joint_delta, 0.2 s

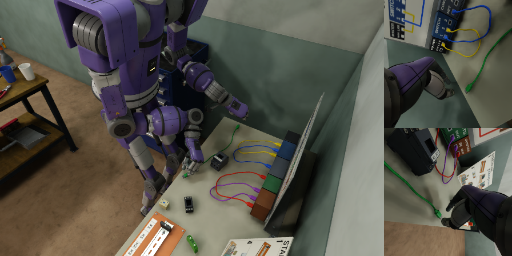R joints 14 4 -54 87 -46 -103 64, 255 -96 707, -23 -53 -82, 92 -40 0, 10, tips 15 29 124, 15 64 125, 6 43 74, -10 40 66. L joints -5 20 -16 112 -34 -60 21, 326 285 748, 4 57 -82, -100 7 0, 7, tips 15 -31 125, 16 -62 126, 6 -44 74, -10 -40 66. Torso joints 488. Base. Camera 562 -591 1526, -36 62 -70, 85 52 2

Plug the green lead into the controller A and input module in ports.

R500500500500500500500499t500500500i500500500m500500500r500500499 L508468505434455526546501t500500500i500499500m500500500r500500500 B500500500
